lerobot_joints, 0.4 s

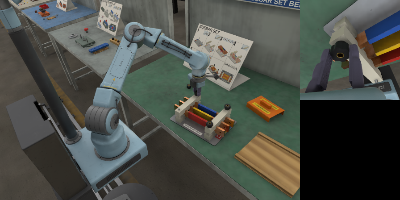R joints -32 57 -64 103 39 72 121, 569 -70 107, 0 0 -100, -28 -96 0, 29. Torso joints 564. Camera -119 -666 824, 42 65 -63, 78 -62 -12
{"j1.pos": -31.6, "j2.pos": 56.5, "j3.pos": -64.1, "j4.pos": 102.8, "j5.pos": 38.6, "j6.pos": 72.4, "j7.pos": 121.0, "grip.pos": 40, "t1.pos": 564.3}

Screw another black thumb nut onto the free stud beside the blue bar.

{"j1.pos": -36.0, "j2.pos": 62.9, "j3.pos": -73.3, "j4.pos": 104.8, "j5.pos": 43.1, "j6.pos": 81.3, "j7.pos": 151.9, "grip.pos": 0, "t1.pos": 564.4}
